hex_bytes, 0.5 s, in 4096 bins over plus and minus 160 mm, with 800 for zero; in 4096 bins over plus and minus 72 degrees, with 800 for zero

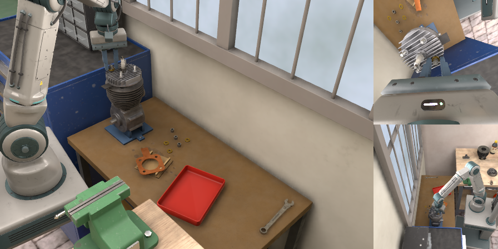R -245 666 1175, -1 100 0, -95 -1 -30, 22. Base. Camera 943, 1 61 79, 100 -2 0

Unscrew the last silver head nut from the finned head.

7FC8047FF7FF7F88DAFFF800800800
